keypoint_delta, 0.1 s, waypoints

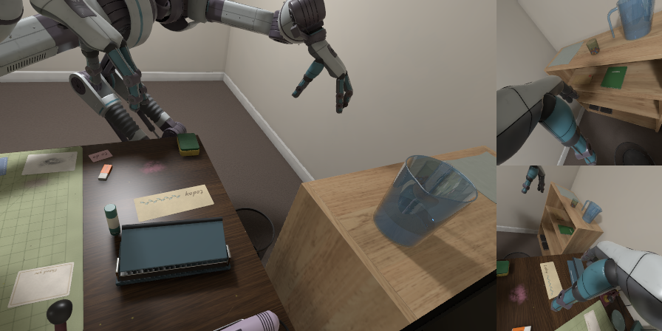R -245 280 522, 0 100 0, 94 0 -35, 116, tips 51 3 155, 31 141 149, 6 137 154. L 285 338 774, 0 100 0, -94 0 35, 119, tips 22 14 152, 30 -130 154, 6 -130 154. Camera 606, 12 63 76, 98 -18 0

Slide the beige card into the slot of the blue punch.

R500500500557500479443500521t539604449i506532475m501544480 L500500500
